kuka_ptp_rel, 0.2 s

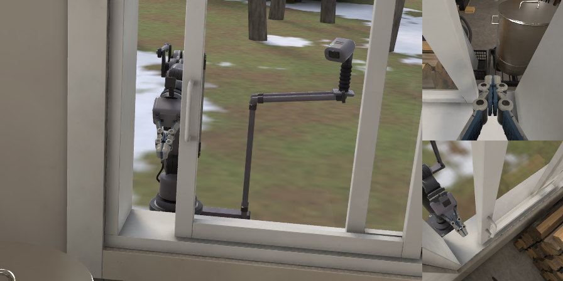R joints -5 0 84 -8 31 9, 587 30 1264, 86 0 -51, 0 -100 0, 0. Camera 2066 234 1738, -96 -6 -29, -8 99 6

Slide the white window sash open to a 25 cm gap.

PTP_REL {A1 0.06, A2 -0.21, A3 0.43, A4 -0.11, A5 -0.54, A6 -0.03}
